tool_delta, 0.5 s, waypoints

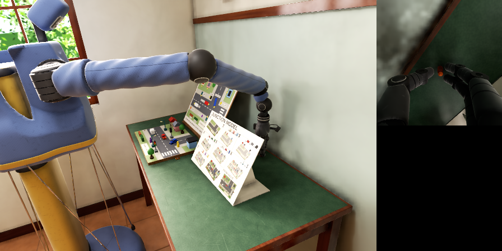R 340 668 1117, -1 100 0, -56 -1 -83, 23, tips 0 -24 177, 15 21 178, -15 21 178. Base. Camera 702, -4 39 92, 100 10 0

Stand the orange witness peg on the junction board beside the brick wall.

R500500512500500500498t500502500i500498500m500498500 B500500500
